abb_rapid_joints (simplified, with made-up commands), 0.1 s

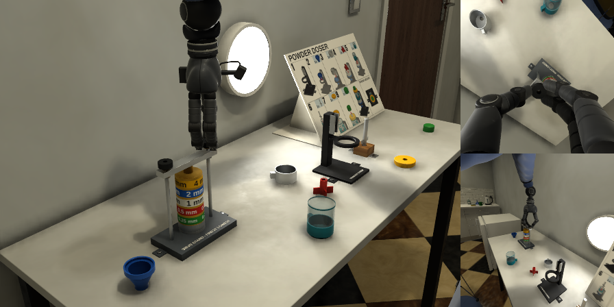R joints 113 22 -107 100 -79 20 33, 762 -34 207, 0 0 -100, -69 72 0, 16, tips 0 -19 176, 15 20 177, -15 18 176. Torso joints 621. Base. Camera -2 564 604, 69 -60 -41, -66 -75 -2
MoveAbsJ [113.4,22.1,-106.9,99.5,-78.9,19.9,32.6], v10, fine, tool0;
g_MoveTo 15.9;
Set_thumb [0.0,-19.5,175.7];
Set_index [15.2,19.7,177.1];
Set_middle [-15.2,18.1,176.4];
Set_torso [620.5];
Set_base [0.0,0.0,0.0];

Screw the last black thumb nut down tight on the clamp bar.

MoveAbsJ [113.3,22.3,-106.6,99.9,-79.0,19.8,55.8], v20, fine, tool0;
g_MoveTo 0.9;
Set_thumb [0.0,1.2,166.6];
Set_index [15.2,3.9,171.2];
Set_middle [-15.2,5.3,172.5];
Set_base [-0.1,0.0,0.0];
